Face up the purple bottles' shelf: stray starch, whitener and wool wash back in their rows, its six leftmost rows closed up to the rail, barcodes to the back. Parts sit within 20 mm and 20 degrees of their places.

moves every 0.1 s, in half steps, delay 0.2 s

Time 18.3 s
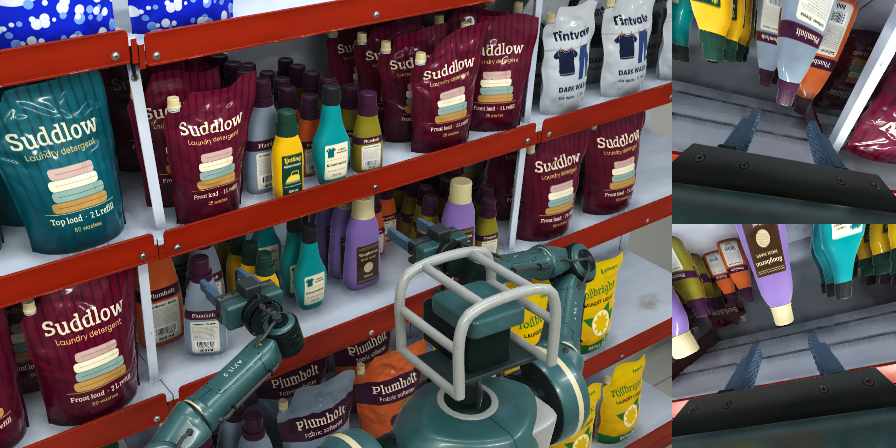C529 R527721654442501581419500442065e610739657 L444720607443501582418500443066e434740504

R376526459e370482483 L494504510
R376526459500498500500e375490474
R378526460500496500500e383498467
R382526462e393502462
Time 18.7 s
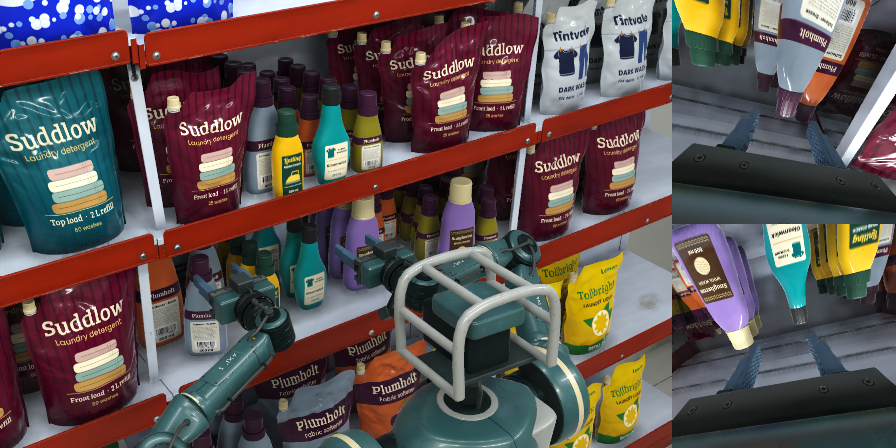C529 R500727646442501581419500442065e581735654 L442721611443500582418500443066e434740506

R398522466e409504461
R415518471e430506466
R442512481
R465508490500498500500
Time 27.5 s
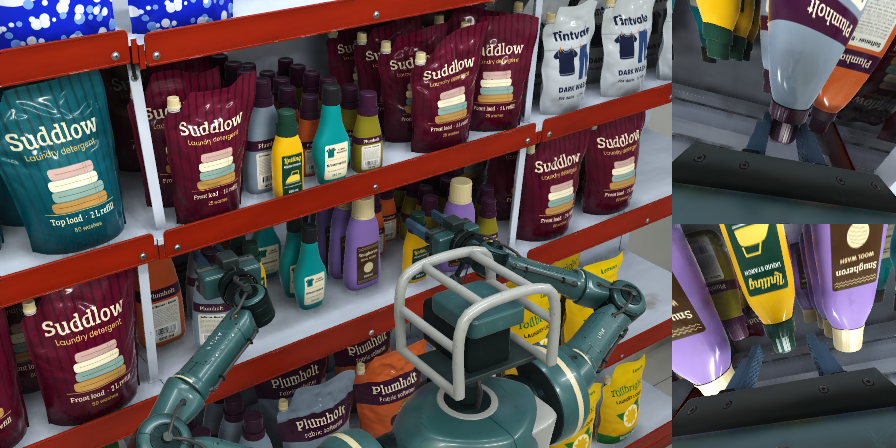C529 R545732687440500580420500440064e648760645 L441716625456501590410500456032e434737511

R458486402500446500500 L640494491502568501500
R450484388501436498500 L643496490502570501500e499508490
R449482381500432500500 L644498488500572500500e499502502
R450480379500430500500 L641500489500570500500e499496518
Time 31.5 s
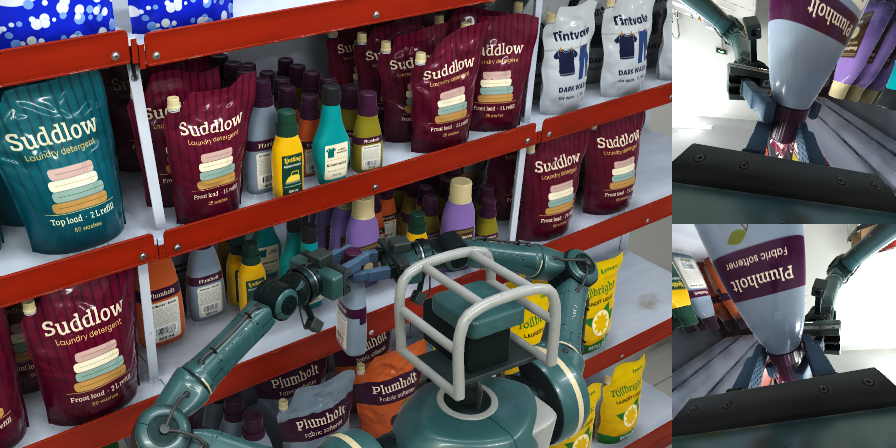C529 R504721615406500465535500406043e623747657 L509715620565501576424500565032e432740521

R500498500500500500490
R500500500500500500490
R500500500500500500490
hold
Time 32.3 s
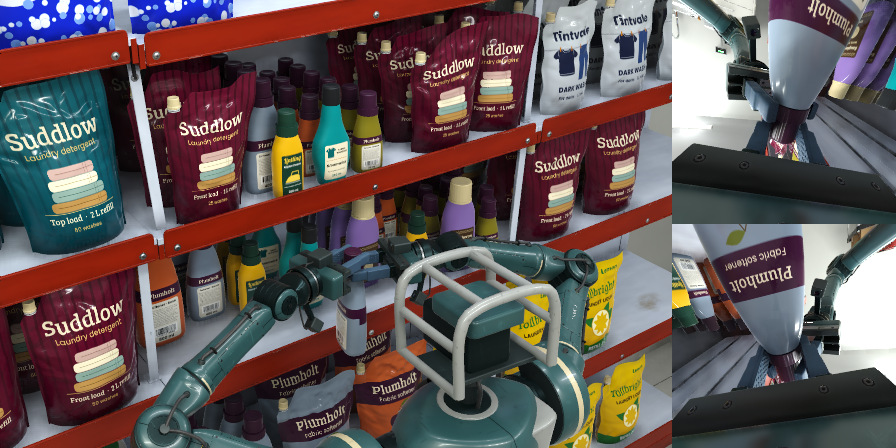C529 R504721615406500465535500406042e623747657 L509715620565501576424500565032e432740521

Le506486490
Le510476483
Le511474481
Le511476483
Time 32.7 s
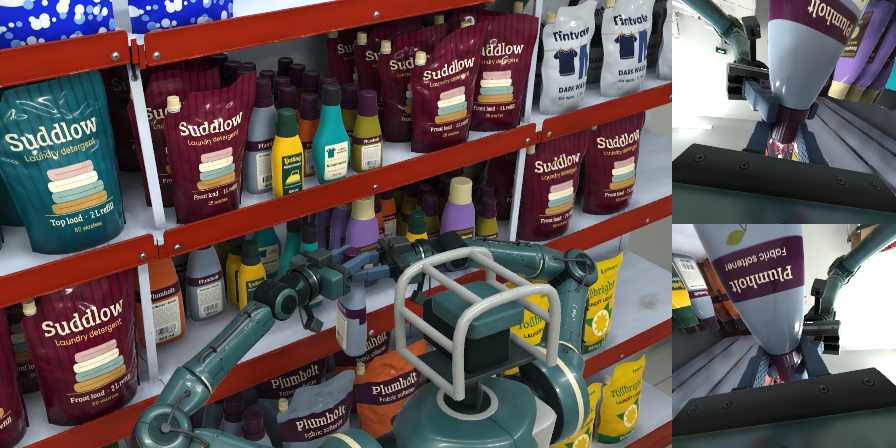C529 R504721615406500465535500406042e623747657 L509715620566501576424500566032e433737520

L500498500e511476483
Le512478486
L500498500
hold
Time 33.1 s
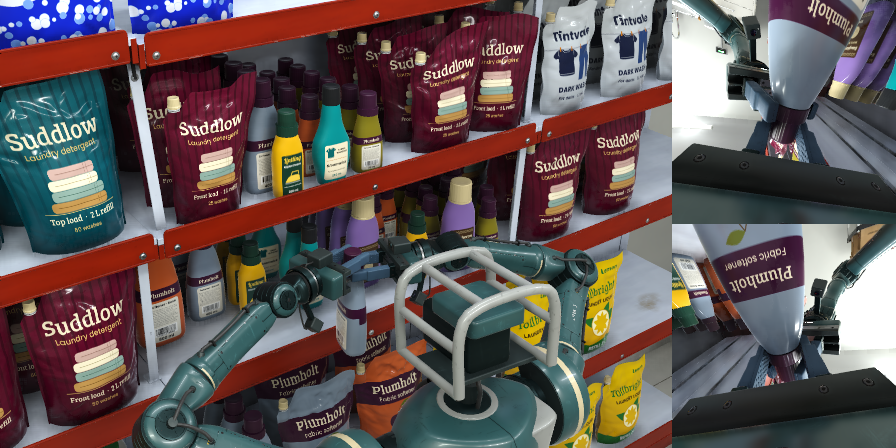C529 R504721615406500465535500406042e623747657 L509714619566500575425500566033e436733516

hold
L500500500500500500533
hold
hold
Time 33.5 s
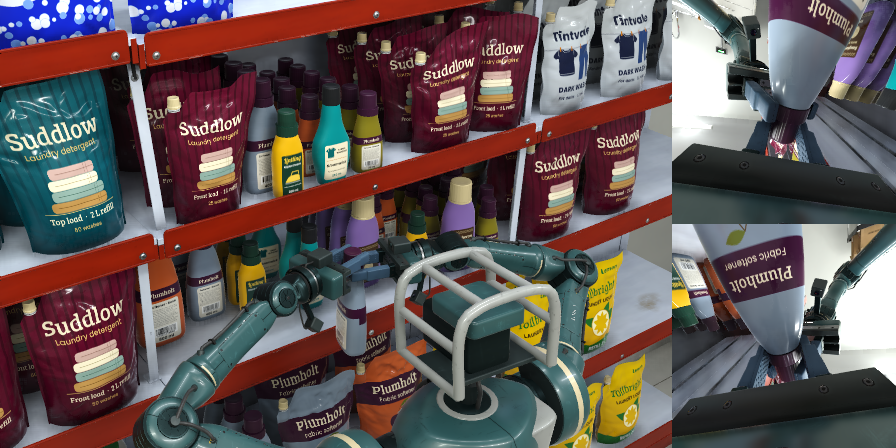C529 R504721615406500465535500406042e623747657 L509714620566500575425500566036e436732516

hold
hold
hold
hold
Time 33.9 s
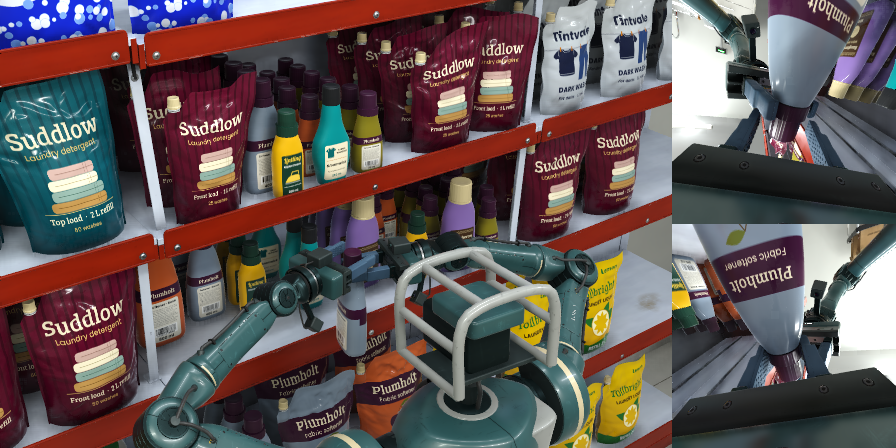C529 R504721615406501465535500406042e623747657 L509714620566500575425500566065e436732516

hold
hold
hold
Le493512508
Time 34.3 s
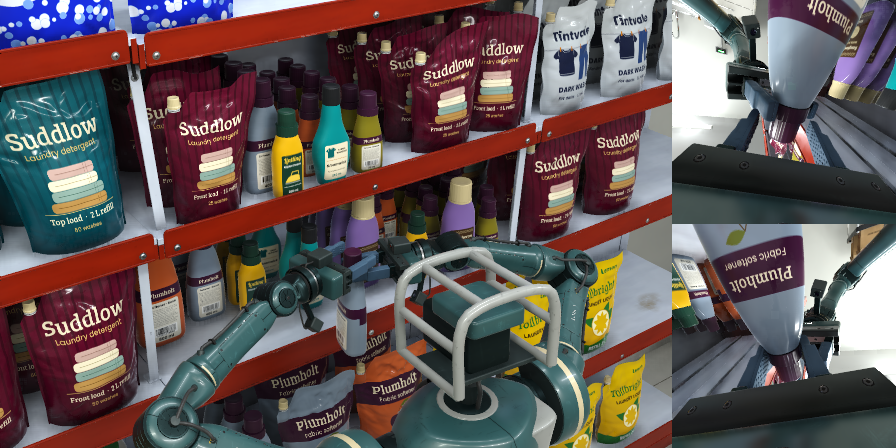C529 R504721615406500465535500406042e623747657 L509715620566500575425500566065e436732516

L501500498e488522514
Le487524516
Le489524517
R502498501 L499500497e490526515
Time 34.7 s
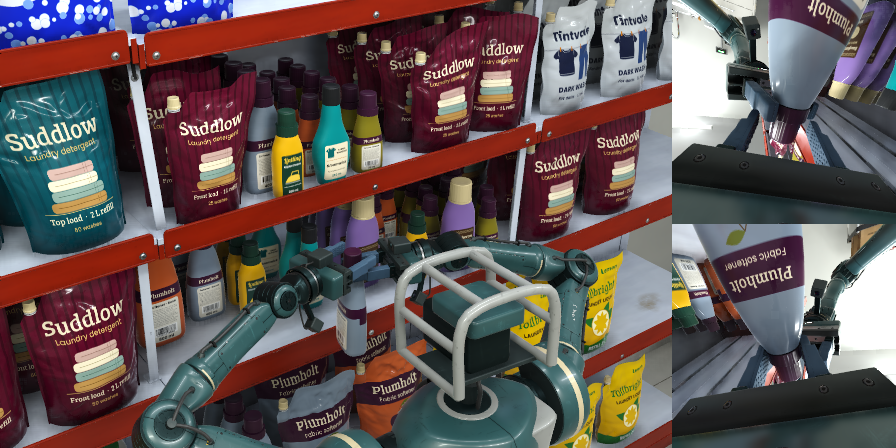C529 R504721615406500465535500406042e623747657 L509715619566501575425500566065e434736518

R512498507 L489500487
R527496513501502503500 L477498476
R547496526501508503500 L464498462
R565498543500516500500 L456502455502496501500
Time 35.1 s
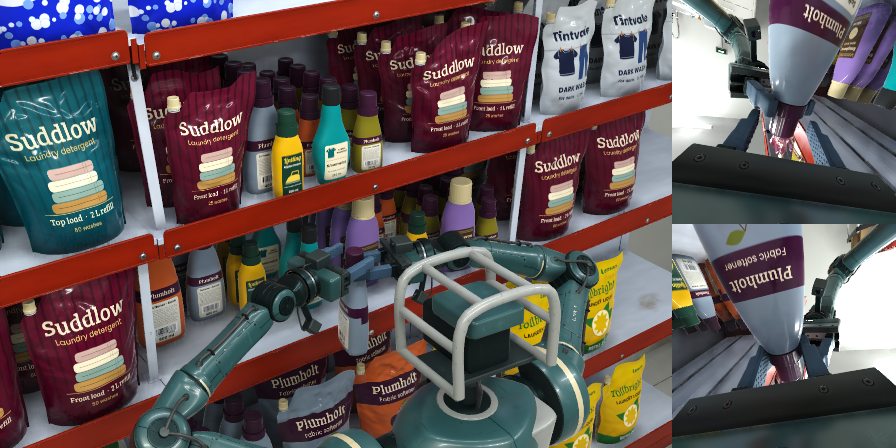C529 R507721616406500466534500406042e625749657 L507715617565501576424500565065e432741518

R572500565500528500500 L452508471502486501500e497528448
R567500578500538500500 L452512496500476500500
R545498571500538500500 L457514515498472499500
R525498555500534500500 L465514526500470500500
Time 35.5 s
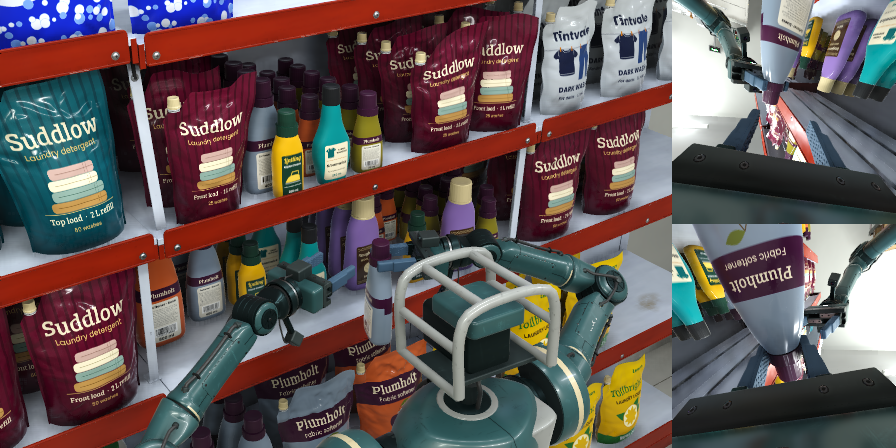C529 R521721629401500484516500401042e642754649 L497716611558500582418500558065e431746508

R513498543499530502500 L470514529500470500500
R513498542499528502500 L471514527499472502500e520456484
R513498542500528500500 L471514527499472502500e516466495
R513500543500530500500 L469516531500468500500e507480513
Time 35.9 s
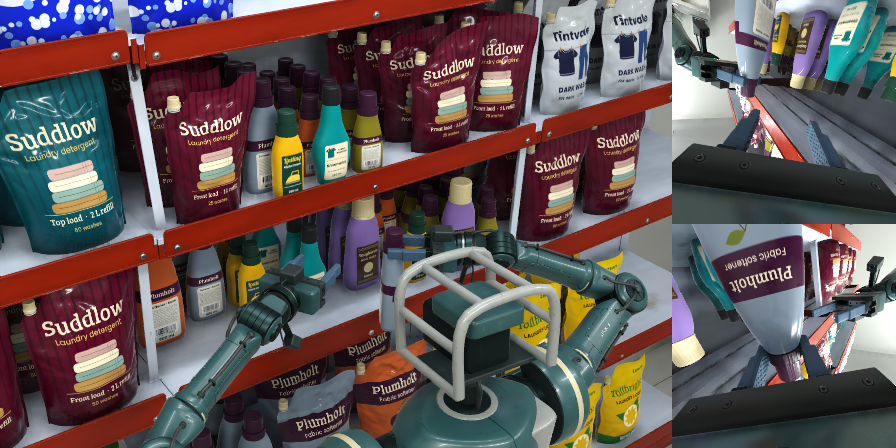C529 R525721639400500507493500400042e647754645 L490719617539500592408499539065e435738503

R511498543500530500500e503492495 L469516535500468500500e498490529
R511498543500530500500 L467514534500468500500e494494536
R512498545500530500500 L465516535500464500500e495492543
R516500562500542500500 L454522550500452500500e500482566
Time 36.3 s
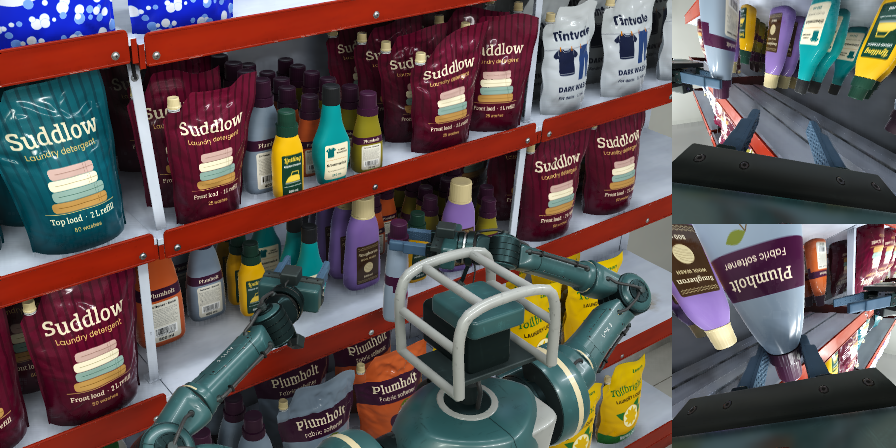C529 R528721649404500529471501404042e648753644 L483722624518501598402499518065e436735507

R521500582499556502500 L439530565501438498500e509470594
R523498586501560503500 L434530569503432499500e519464611
R523496579502554501500 L438528562502436501500e526470617
R520496563500546500500 L449526552500446500500e530480603
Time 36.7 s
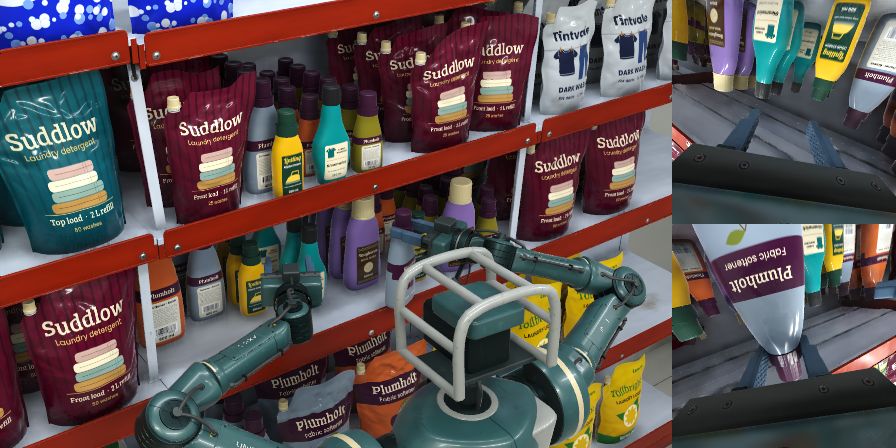C529 R531722664421500561439500421042e643749647 L472728636477500597403500477065e437730525

R517498548499536502500 L459522541500456500500e528490586
R510498531500526500500 L475514529501470503500e506532576
R505498519500516500500 L482508515500480500500e482576565
R501498510 L484506505e482568540
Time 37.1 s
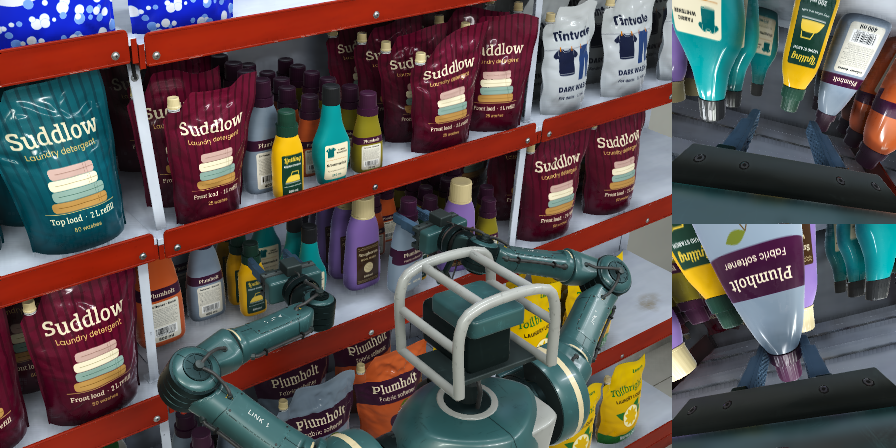C529 R535721676441500580420500441042e637745650 L463732646447499585415499447065e441730545

L491502500e492530514
Le499506502
L501500498500500500500
hold
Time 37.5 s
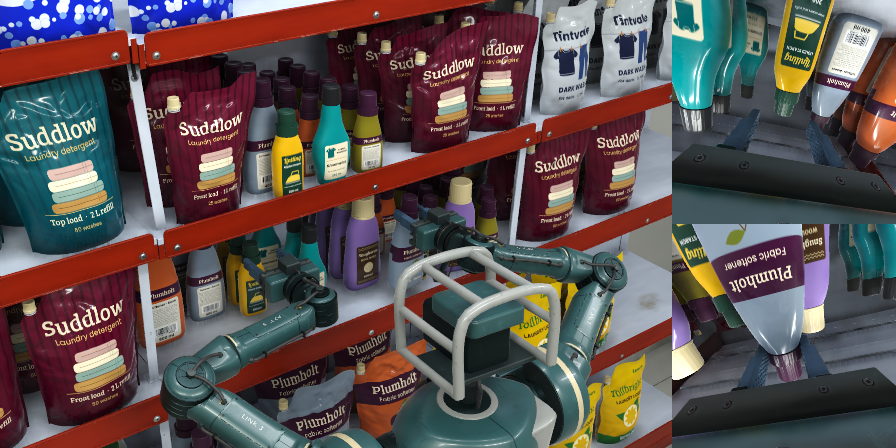C529 R535721677443500582418500443042e636745650 L461733646443500582418500443065e439739550

hold
hold
hold
R499496497
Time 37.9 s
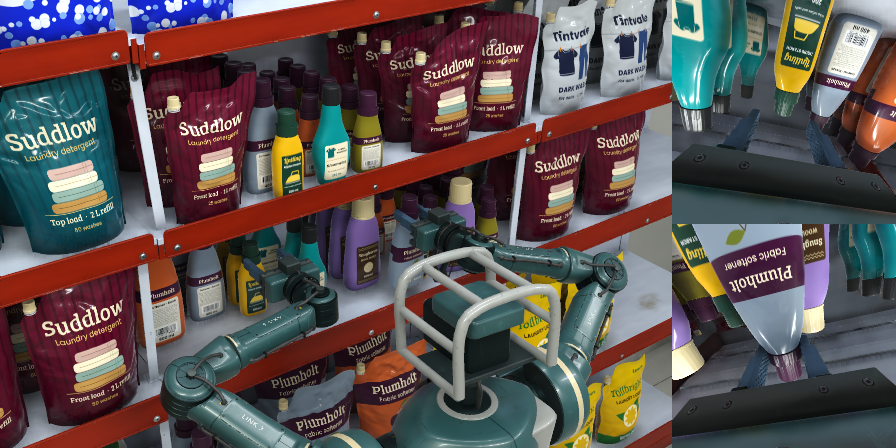C529 R535721677443500582418500443042e636745650 L461733646443500582418500443065e439739550

hold
hold
hold
hold
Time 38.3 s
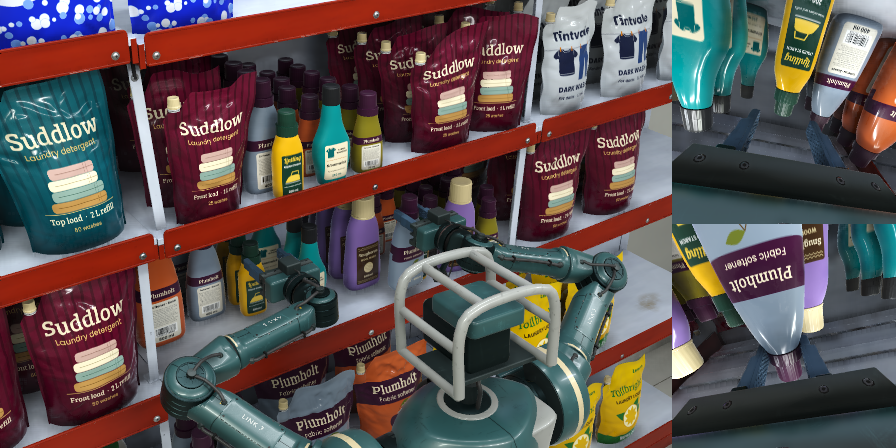C529 R535721677443500582418500443042e636745650 L461733646443500582418500443065e439739550

hold
hold
hold
hold
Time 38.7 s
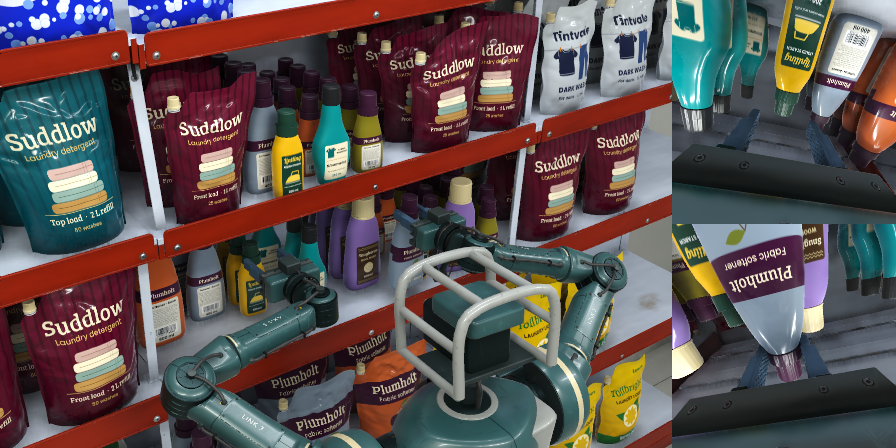C529 R535721677443500582418500443042e636745650 L461733646443500582418500443065e439739550

R501504498 L495500509
R501510498 L494500510
L497500505500502500500
hold
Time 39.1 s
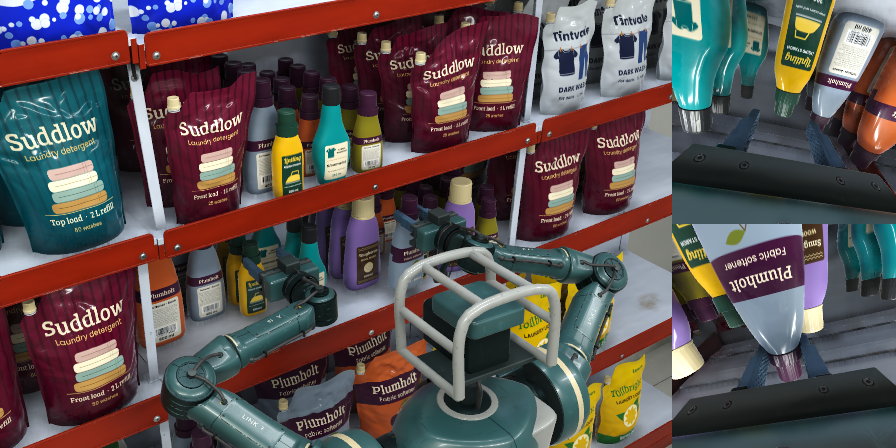C529 R535722676443500582418500443042e636745650 L460733648443500582418500443065e439739550

R499498497
hold
L501498498
L510494485
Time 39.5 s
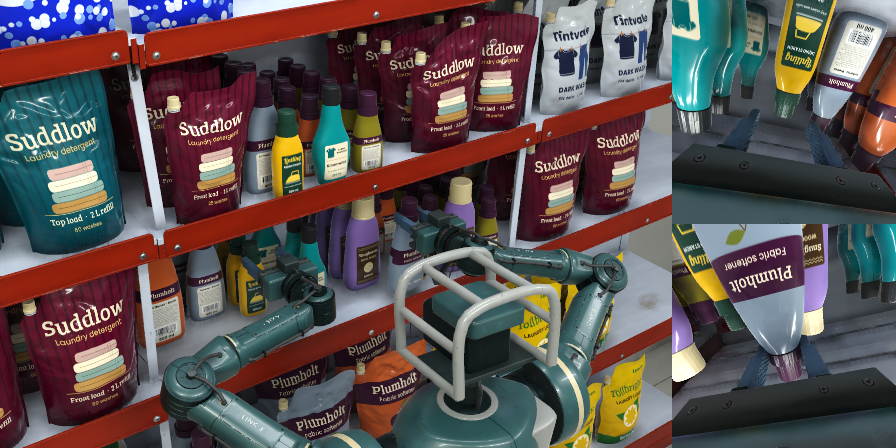C529 R535723676443500582418500443042e636745650 L460733648444500583417500444065e439739550

L520488468e506468481
L538476439e517432457
L553466413500502500500e522420439
L556460394500504500500
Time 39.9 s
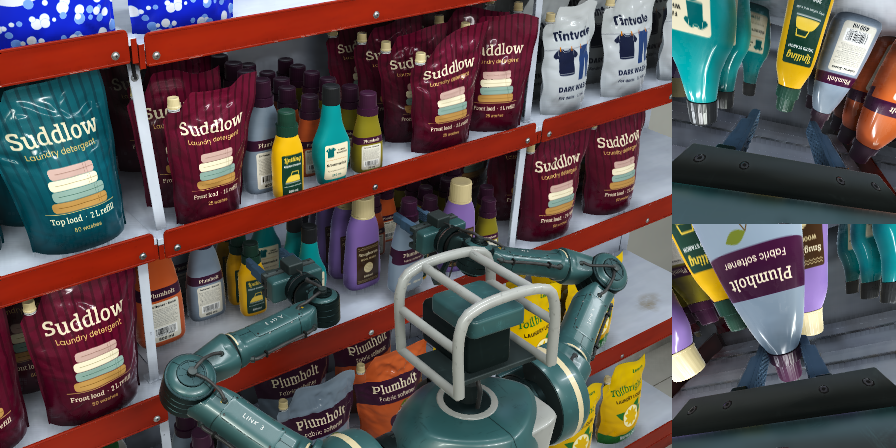C529 R535723677443500582418500443042e636745650 L465730641444500583417500444065e440732545

L550460388500506500500
L530462393498510499500
L507464401498512499500e480514404
L478470408500516500500e466550388
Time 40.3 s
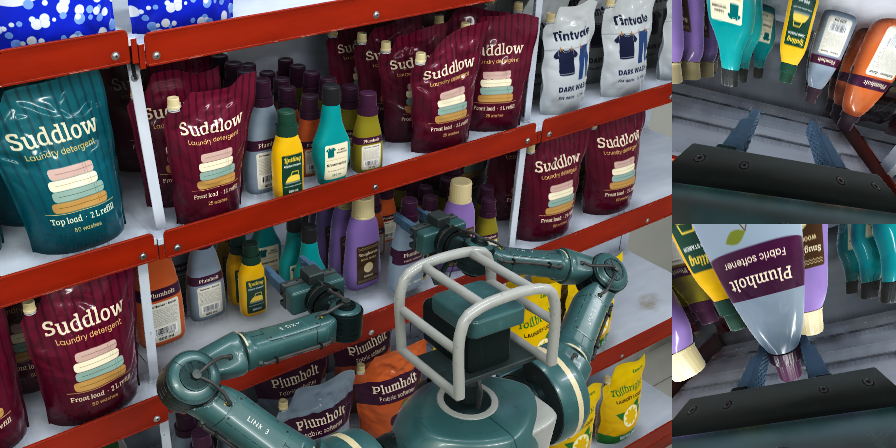C529 R535723676443500582418500443042e636745650 L475722618449500586414500449065e442723529

L453476415500520500500e462584370
L435478411500524500500e475614351
L427482405500526500500e494636346
L424486398500528500500
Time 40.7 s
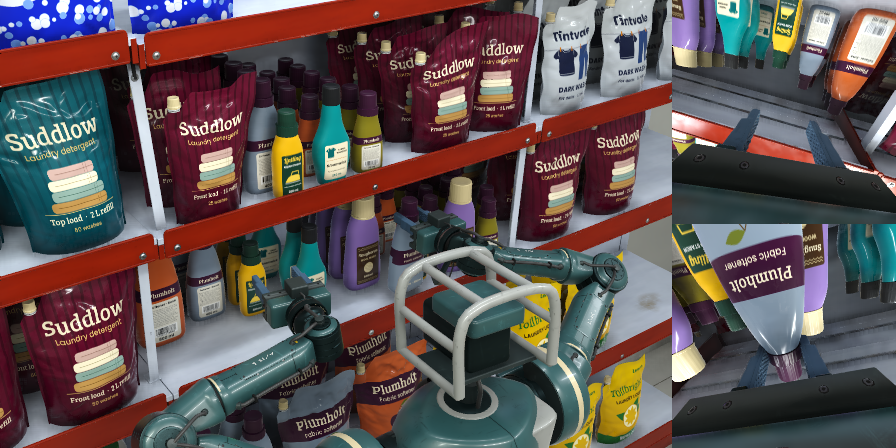C529 R535723676443500582418500443042e636745650 L467716599461500592408500461065e435739502

L424488398500528500500
L433488410503524499500
L447492427503518499500
L462496449500514500500
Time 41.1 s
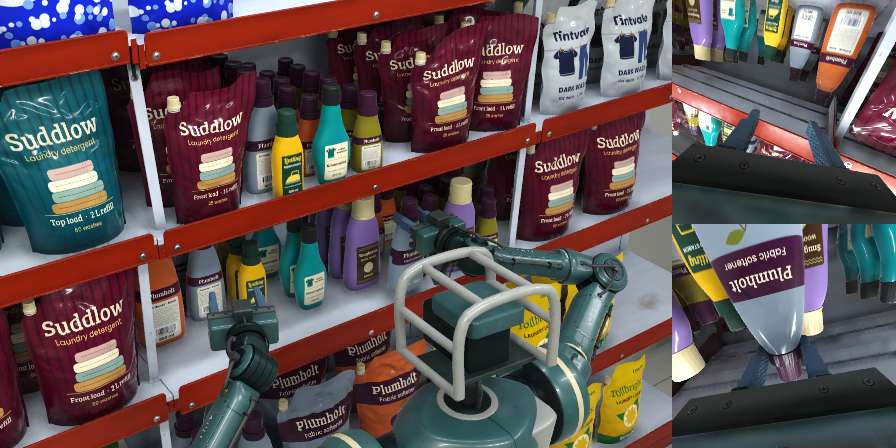C529 R535723676443500582418500443042e636745650 L451714578479500598402500479065e441766476

L476498469499508502500
L490502485499504502500
hold
L500500500
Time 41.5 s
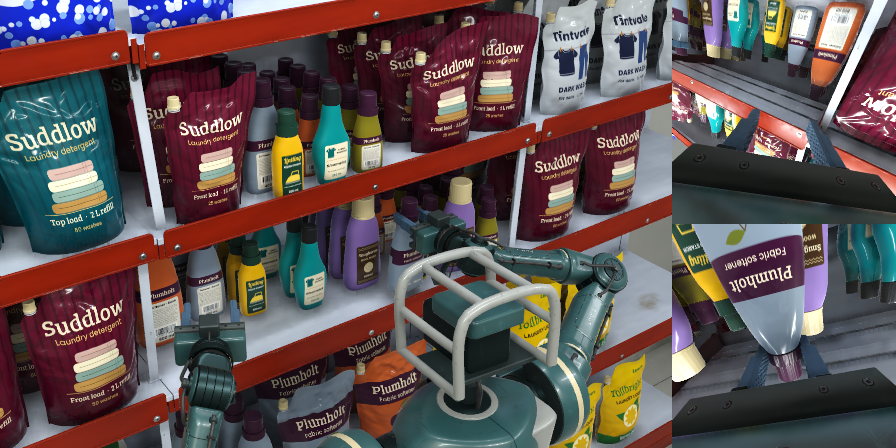C529 R535723676443500582418500443042e636745650 L446714571486500599401500486065e445773472

hold
hold
hold
Le495502509
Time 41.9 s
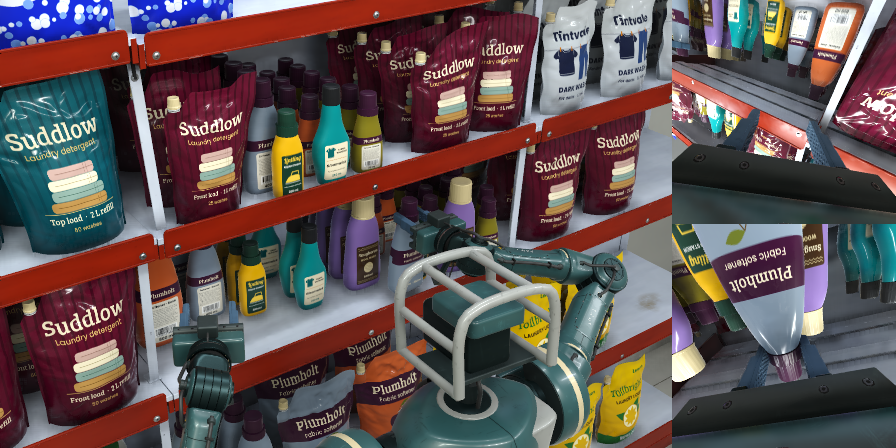C529 R535723676443500582418500443042e636745650 L446714571486500599401500486065e445773472

hold
Le492508510
Le490510515
L499500497
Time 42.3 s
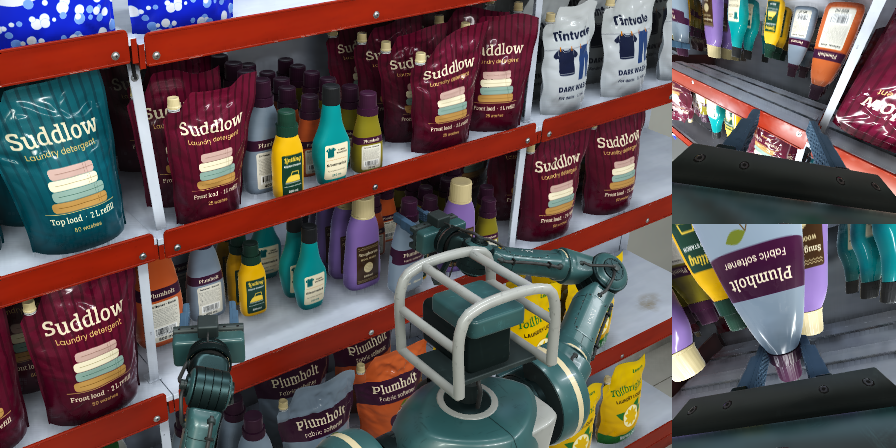C529 R535723676443500582418500443042e636745650 L446714571487500599401500487065e444774473

L499500497e493506512
Le491506516
Le490510515
L498500499500498500500
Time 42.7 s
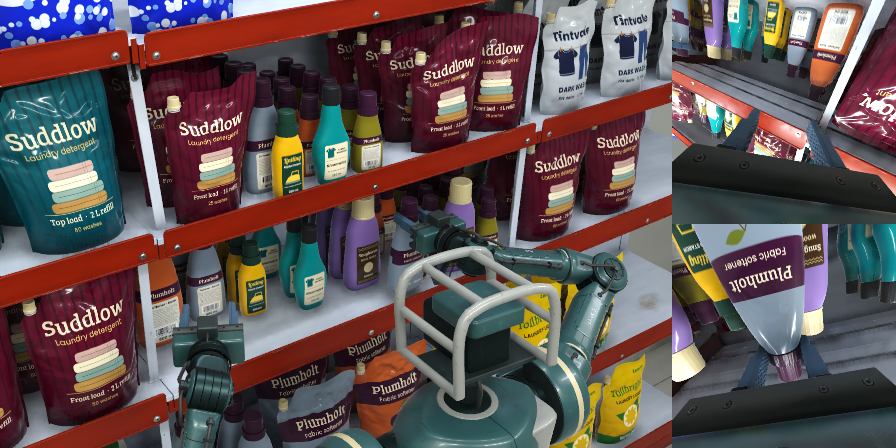C529 R535723676443500582418500443042e636745650 L446714571487500599401500487065e442776476

Le490504517
hold
R500498500 Le489508519
L499502497e488514521
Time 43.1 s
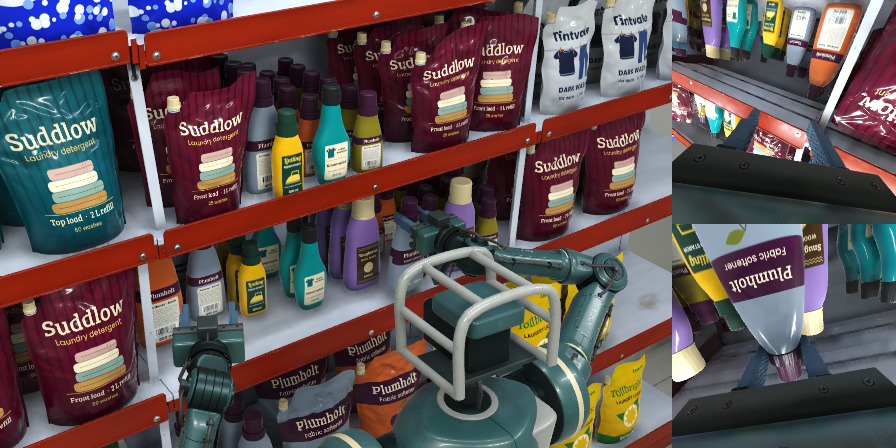C529 R535723676443500582418500443042e636745650 L446714571486500599401500486065e440777479

Le488514521
Le489506524
Le487510527
L498500499e487508532
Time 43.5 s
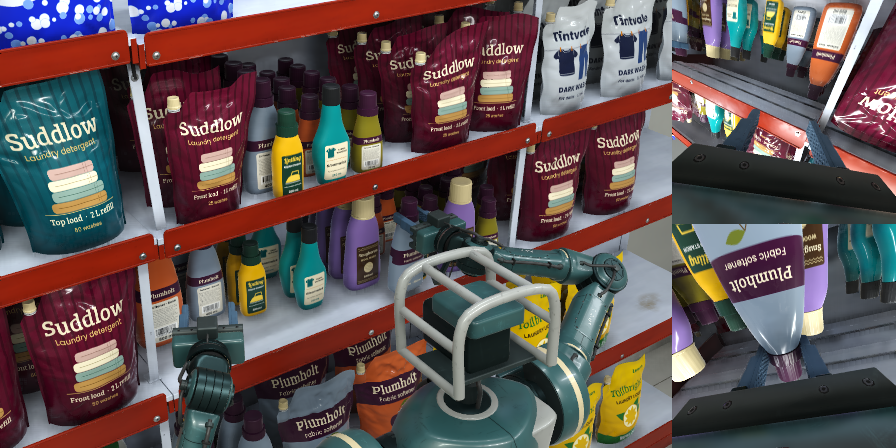C529 R535723676443500582418500443042e636745650 L446714571486500599401500486065e438779484

Le485512535
Le485510540
Le484512546
Le484512550
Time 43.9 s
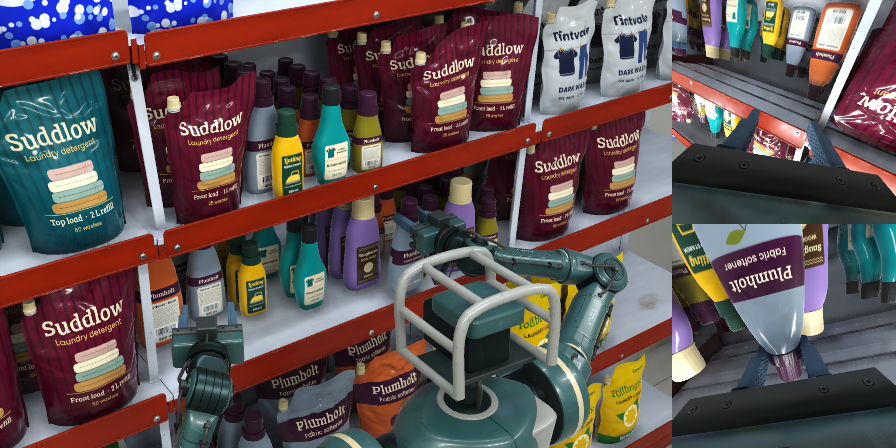C529 R535723676443500582418500443042e636745650 L446714571487500599401500487065e434782491

Le485508551
hold
hold
L499502497
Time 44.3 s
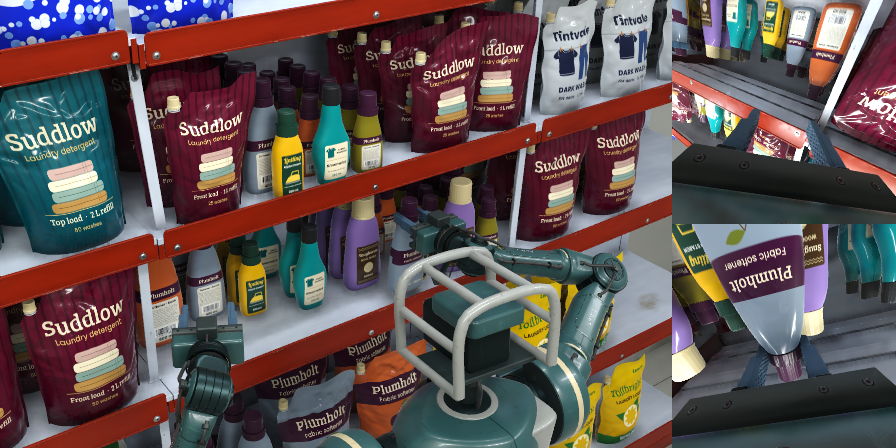C529 R535723677443500582418500443042e636745650 L446714571487500599401500487065e432784501

hold
hold
L503508511
L509518525500502500500
